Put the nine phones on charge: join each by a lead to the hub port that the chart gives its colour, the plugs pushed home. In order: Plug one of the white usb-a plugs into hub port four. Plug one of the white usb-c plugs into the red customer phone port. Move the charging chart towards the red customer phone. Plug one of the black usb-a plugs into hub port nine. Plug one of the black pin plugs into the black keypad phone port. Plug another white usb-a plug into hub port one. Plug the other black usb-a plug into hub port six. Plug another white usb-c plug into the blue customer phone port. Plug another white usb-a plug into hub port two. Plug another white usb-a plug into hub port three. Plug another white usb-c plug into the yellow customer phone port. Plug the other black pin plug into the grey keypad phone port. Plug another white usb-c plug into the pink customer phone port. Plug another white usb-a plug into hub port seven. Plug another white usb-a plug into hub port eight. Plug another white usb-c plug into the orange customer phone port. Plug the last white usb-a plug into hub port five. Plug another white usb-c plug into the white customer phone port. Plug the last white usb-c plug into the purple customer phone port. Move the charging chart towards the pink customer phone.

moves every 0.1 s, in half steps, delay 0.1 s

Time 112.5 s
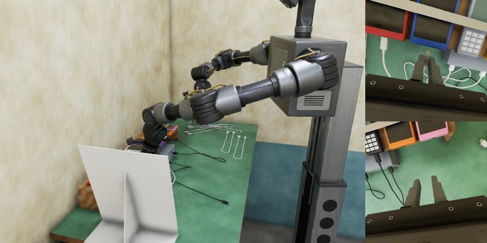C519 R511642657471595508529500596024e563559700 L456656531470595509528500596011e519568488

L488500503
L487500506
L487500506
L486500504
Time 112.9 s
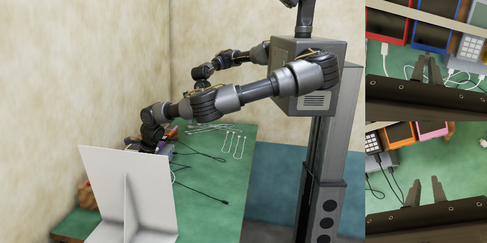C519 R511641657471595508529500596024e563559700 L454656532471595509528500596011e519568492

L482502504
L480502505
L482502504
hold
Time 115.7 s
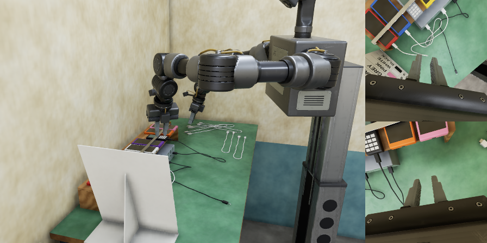C519 R511642657471595508529500596024e563559700 L482601522494595531599501516020e524529453

L569396471499584498500e528396485
L563406472499574498500e531400493
L550424478501560497500e527414502
L533448484501542497500e521434508
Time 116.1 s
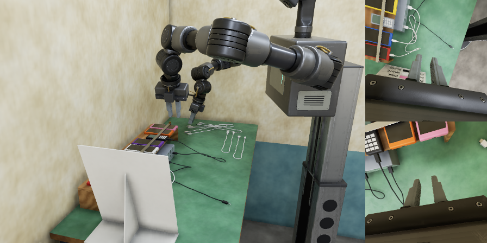C519 R511642657471595508529500596024e563559700 L495582516510595529594501466020e530510451

L516472492e511462507
hold
hold
hold
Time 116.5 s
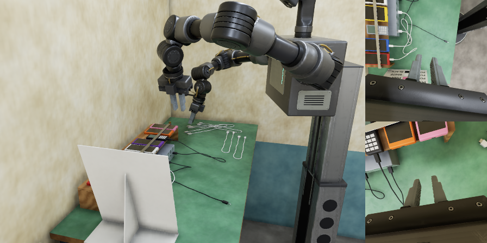C519 R511642657471595508529500596024e563559700 L497579515514595528590500457020e532505451

hold
B497500505
B492500515
B485500528
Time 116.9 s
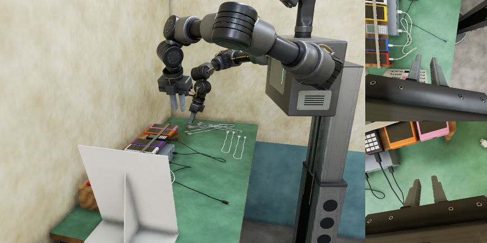C519 R510642655471595508527501596024e562559699 L498579513513595528591499459020e535505450

R502496496 L506498494 B478499540
R503496493 B472499551
B467498560
L505498497 B462498568
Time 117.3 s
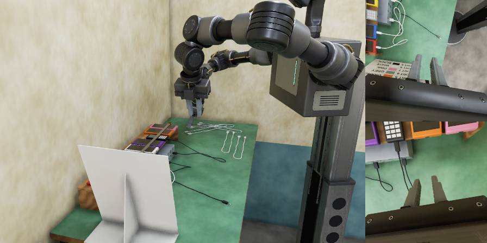C519 R509642637470595504513500599024e553559688 L517579495509595530596500472020e562505438

B458497574
R503498501 B456497578
B456497580
B457497577
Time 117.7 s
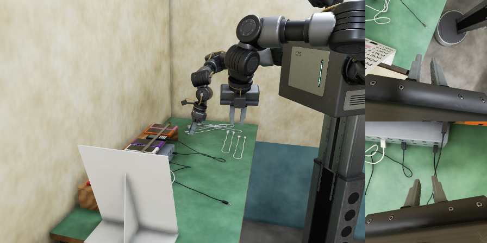C519 R512641609470595497491500600024e544559669 L552579473502595531600500494020e609505427

R500500500500498500500 B458497575
B460497570
R498502504 B464498563
B469498554
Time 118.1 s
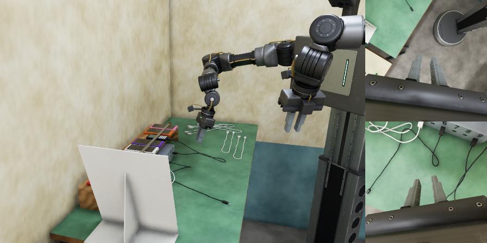C519 R521641585471595490469500595024e539559650 L588579460495595531599500515020e653505427

B475499545
B481499534
R496502500 L493502500 B488499521
R497502502 B495499509
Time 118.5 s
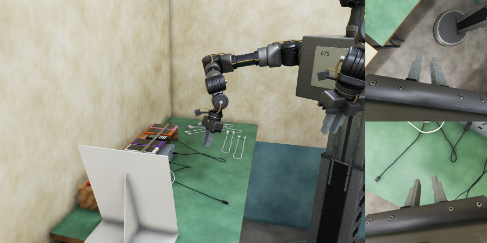C519 R527641573472595487459500591024e538559640 L608579456492595530597500525020e675505430

R498502504500502500500 L492502503 B504499501
R497504502 B514499500
L494502499500502500500 B525500501
B535500503
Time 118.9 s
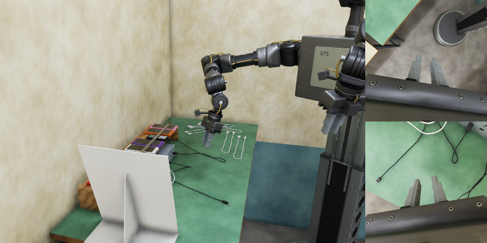C519 R523641572472595487460500592024e534559637 L603578455492595530597500525020e670505427

B543500503
B550500502
B557500501
B562500501
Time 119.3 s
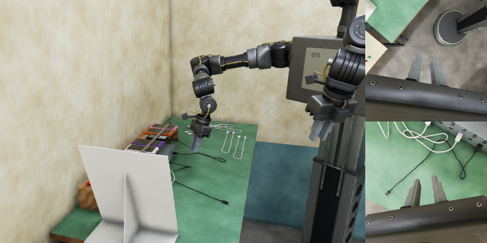C519 R507641558472595488460500592024e518559624 L587579441492595530597500525020e655505414

B567500500
B570500500
B570500500
R499500498 B569500500
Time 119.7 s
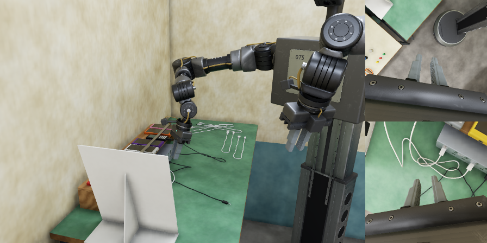C519 R484642540472595488460500592024e496559607 L564579423492595530597500525020e632505397

B567500500
B563500500
B557500499
B551500499
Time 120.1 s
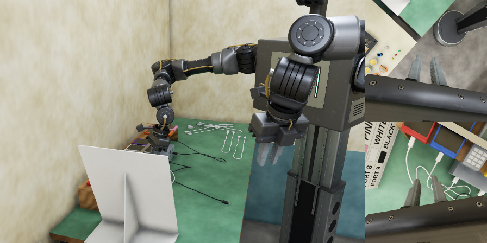C519 R463642524472595488460500592024e475559590 L543579406492595530597500525020e611505380

B543500500
B534500500
B524500500
B514500500
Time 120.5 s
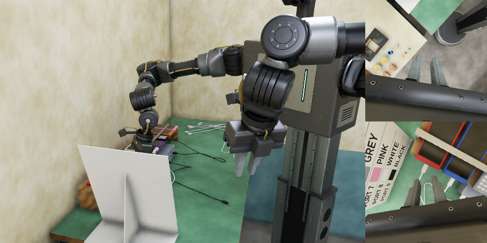C519 R451642514472595488460500592024e463559581 L531580396492595531597500525020e600505371

B505500498
B501500492
B500500484
B500500475
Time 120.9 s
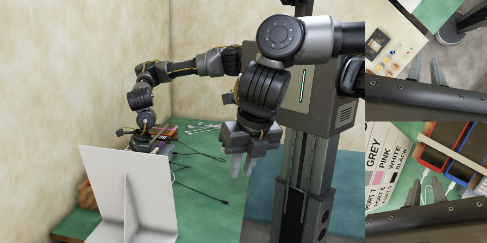C519 R451641516472595488462500592024e463559582 L529579397492595531597500523020e596505370

R497502502 L494500501 B499500467
B500500459
B500500451
L500498504 B500500445
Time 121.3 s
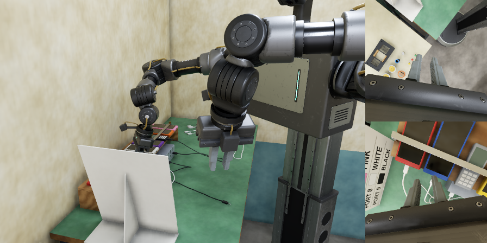C519 R451642534471595491473500596024e472559598 L515579407496595531599500512020e580505372

R502500503 B499500439
B500500434
B500500428
B500500424
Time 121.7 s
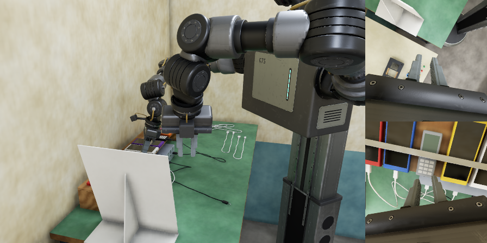C519 R459642563469595497491500600024e491559622 L497579426502595531600500493020e553505380

B500500419
B500500417
R501498502 L501500502 B500500414
B500500416
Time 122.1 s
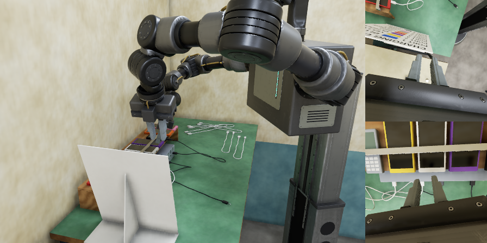C519 R475642597470595505516500599024e521559647 L479579455510595530595500469020e522505397

B500500416
B500500416
B500500416
B500500420
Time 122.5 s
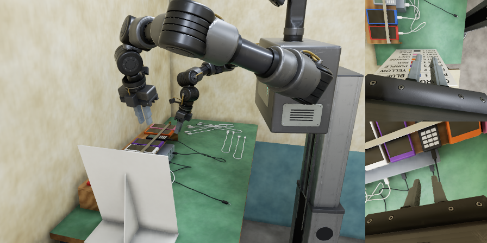C519 R499642627472595512539500592024e556559664 L468579488517595526584500446020e496505421

B499500424
L502498499 B499499428
B500499434
B500499440
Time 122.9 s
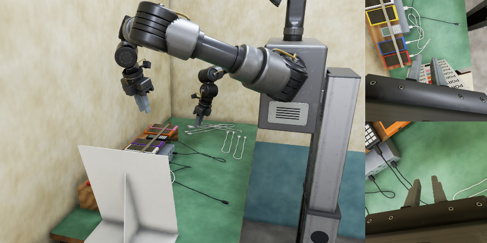C519 R526642647475595517558500581024e589559671 L466579518522595522571500430020e479505446

B500500447
B500500454
R499500498 L500500496 B500500461
B500500469
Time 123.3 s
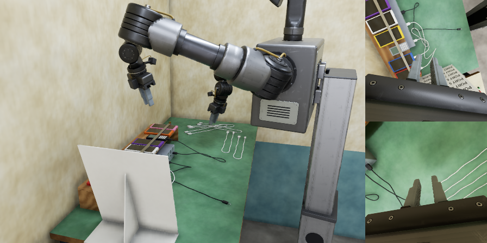C519 R545642657478595521569500572024e611559671 L468579537525595519560500420020e471505464

R498498497 B500500478
R498498497 B500500486
R496498498 L498500497
hold
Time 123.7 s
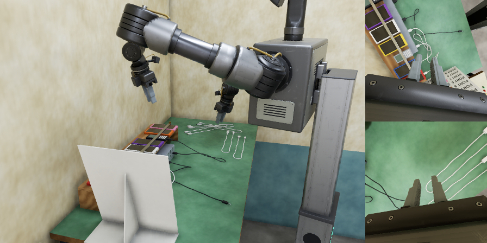C519 R552642659479595522572500569024e618559671 L469579543526595518557500418020e468505470

hold
hold
hold
R503502505500502500506
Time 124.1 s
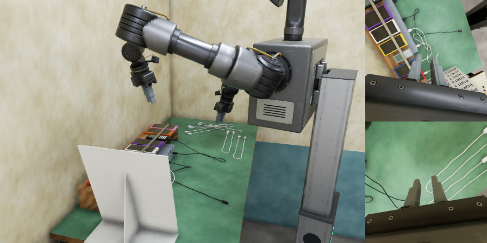C519 R551641659479595522572500569024e618559671 L469579543526595518557500418020e468505470

R510508527500512500500
R521518553500526500500
R533528583500540500500
R542534601500548500500
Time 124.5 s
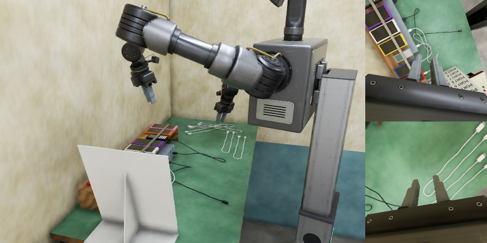C519 R555645669483595525583500556030e621559671 L469579543526595518557500418020e468505470

R547538612500554500500
R546538615501556502500
R545538613503556501500e499506498
R544536612502554499500
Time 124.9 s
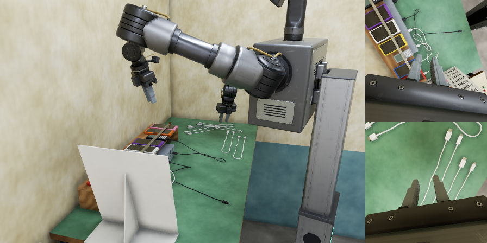C519 R564653692493595530598500521030e624561671 L469579543526595518557500418020e468505470

R544536612500554500500
R544540609500554500500
R538552592503546501500
R530564571503536501500
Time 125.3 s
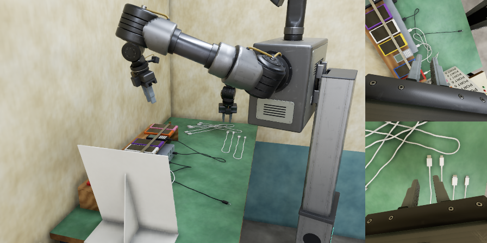C519 R572662714505595530599500484030e617566669 L469579543526595518557500418020e468505470

R517566539503520501500
R504556514
R498536501
hold
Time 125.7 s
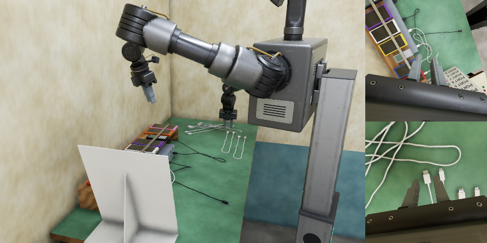C519 R575673719507595530597500476030e610574665 L469579543526595518557500418020e468505470

R499500498500500500500
hold
hold
R500514500
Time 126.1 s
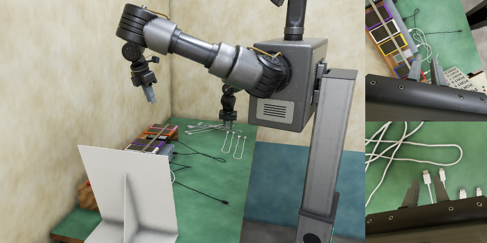C519 R575673719507595530597500476030e609574665 L469579543526595518557500418020e468505470

R502528499498500501500
R501536497
R501532497497500499500
R502522499
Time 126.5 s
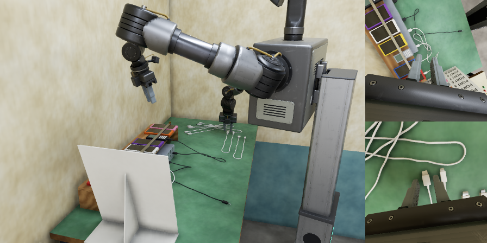C519 R575680719507596528597500475030e605578663 L469579543526595518557500418020e468505470

R500508500500500500500
R500500500
R499498498500500500470
hold
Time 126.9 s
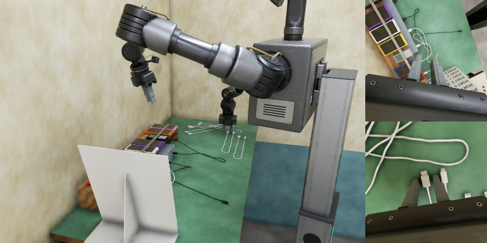C519 R575681719507596528597500475029e604579662 L469579543526595518557500418020e468505470

hold
R500500500
R500494500
R500468500
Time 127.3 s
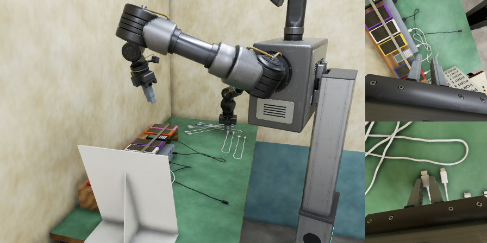C519 R575680719508596528597500475015e605579662 L469579543526595518557500418020e468505470

R501440502503500501500e539454528
R501426502
R502434499
R502458499
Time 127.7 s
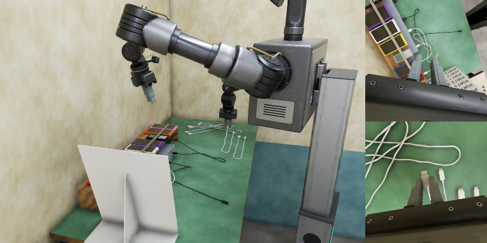C519 R575667719507595530597501476015e612570667 L469579543526595518557500418020e468505470

hold
hold
R498500501
hold
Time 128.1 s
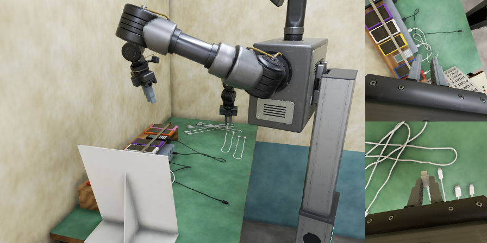C519 R575666719507595529597500475015e613569668 L469579543526595518557500418020e468505470

hold
R502498499502500499500
hold
R503500501
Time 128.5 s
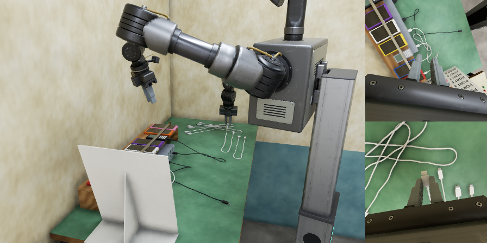C519 R575665719508595530597500476015e613569668 L469579543526595518557500418020e468505470

hold
R502500499
hold
hold
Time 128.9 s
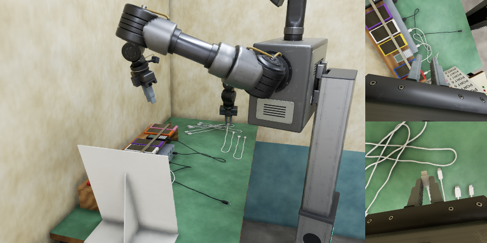C519 R575665719508595530597500475015e613569668 L469579543526595518557500418020e468505470

R481492477500490500500
R459486450500480500500
R436480424500472500500
R424476408498466501500e490490504
